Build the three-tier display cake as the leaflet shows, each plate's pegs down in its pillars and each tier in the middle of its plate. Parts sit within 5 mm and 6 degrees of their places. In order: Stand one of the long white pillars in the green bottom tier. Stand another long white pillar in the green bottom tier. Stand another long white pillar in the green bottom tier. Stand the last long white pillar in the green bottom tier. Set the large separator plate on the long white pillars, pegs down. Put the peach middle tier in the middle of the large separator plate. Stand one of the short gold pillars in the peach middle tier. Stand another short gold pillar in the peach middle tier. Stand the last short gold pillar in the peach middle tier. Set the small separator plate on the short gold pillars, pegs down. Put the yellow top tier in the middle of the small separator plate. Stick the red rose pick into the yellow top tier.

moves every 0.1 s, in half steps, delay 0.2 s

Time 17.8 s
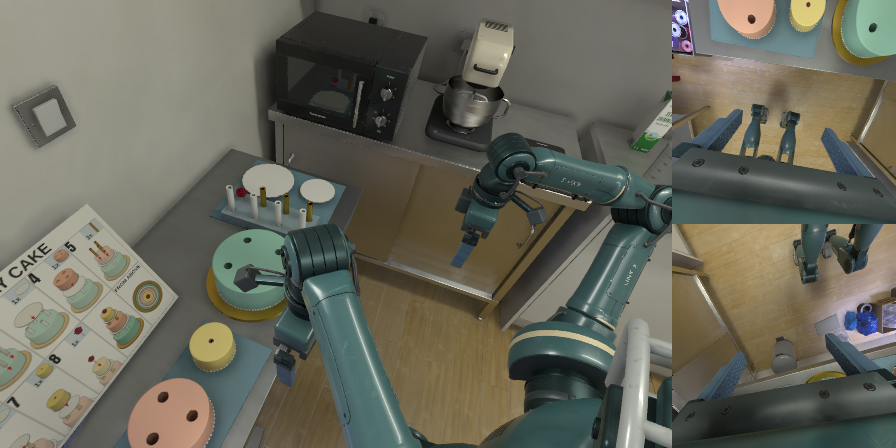C547 R579635368500600500457500410110e652599367 L503632310500600500542500591110e530593242

hold
R500496500 L500496500
R500486500e500486500 L500486500e500486500
R500470500e500470500 L500470500e500468500
R500456500e500456500 L500456500e500456500
R500448500e498452499 L500448500e500456503
R500448500e498452499 L500448500e500456503
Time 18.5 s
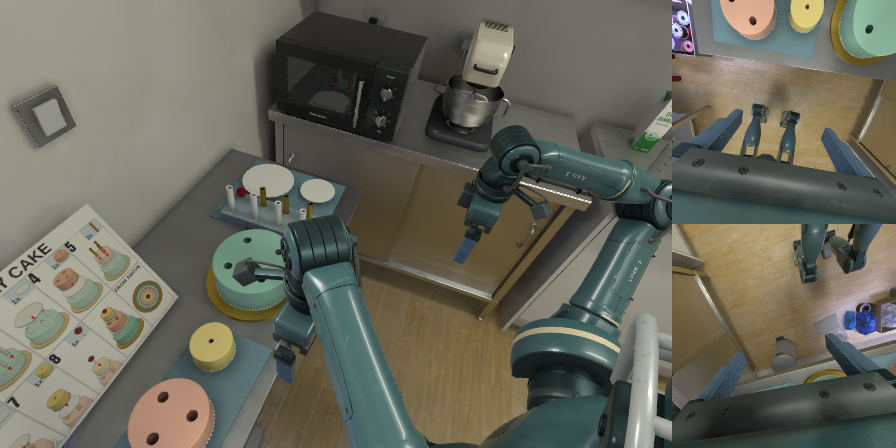C547 R579629368500600500457500410110e652594367 L503626310500600500542500591110e530588242

R500452500e498454499 L500450500e500456503
R500456500e500456500 L500456500e502456501
R500458500e500458500 L500460500e500456500
R500458500e500458500 L500458500e500458500
R500458500e500458500 L500458500e498458499
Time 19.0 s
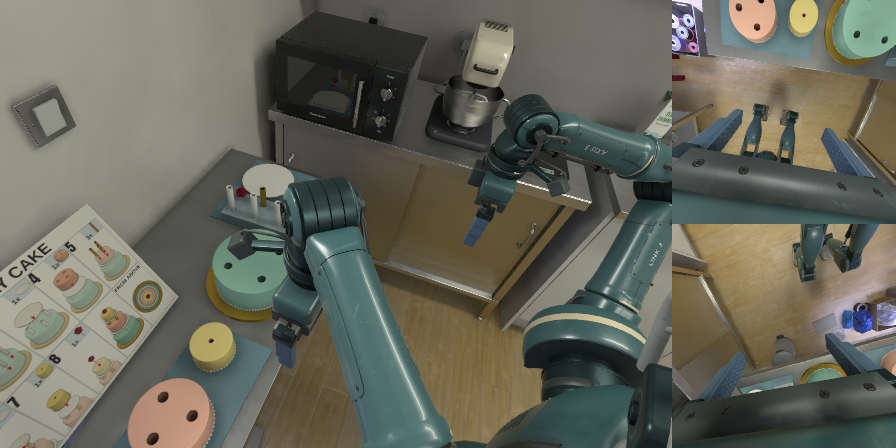C547 R579617368500600500457500410110e652584366 L503614310500600500542500591110e531578242

R500458500e500458500 L500458500e500458500
R500460500e500458500 L500460500e500458500
R500462500e502458501 L500460500e500458500
R500468500e502462504 L500470500e498458496
R500482500e502474504 L500482500e496470495
